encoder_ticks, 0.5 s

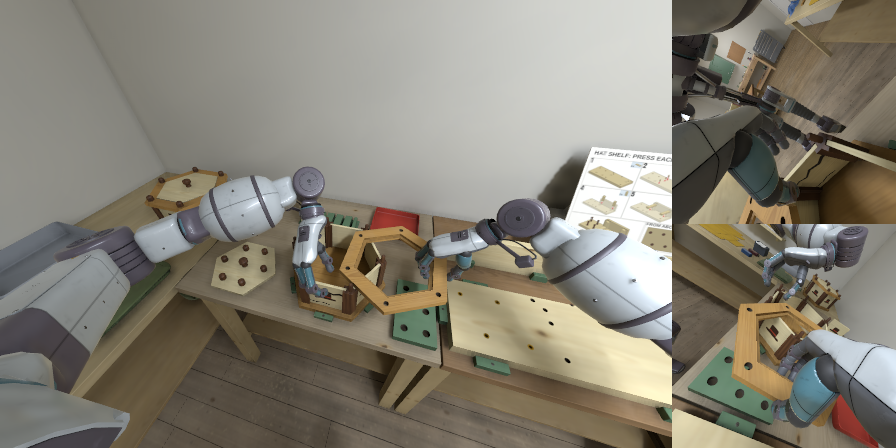R joints 57 54 -48 110 89 -72 -39, 584 -190 148, 0 -3 -100, 14 99 -3, 40, tips 22 27 153, 34 88 154, 8 88 154. L joints 69 45 -63 106 116 -104 -131, 488 123 167, -8 -45 -89, 99 -10 -4, 58, tips 21 -18 153, 33 -97 155, 9 -97 155. Torso joints 545. Base. Head 12 41. Camera 142 17 681, 73 15 -66, 21 -98 0
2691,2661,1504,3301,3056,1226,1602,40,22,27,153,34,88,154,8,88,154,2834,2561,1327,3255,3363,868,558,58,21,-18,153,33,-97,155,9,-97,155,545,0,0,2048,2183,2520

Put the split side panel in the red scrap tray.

2692,2661,1504,3301,3055,1224,1603,25,24,53,146,33,75,151,8,74,150,2802,2555,1318,3235,3325,880,526,44,21,-26,153,33,-89,155,9,-89,155,545,0,0,2048,2183,2520
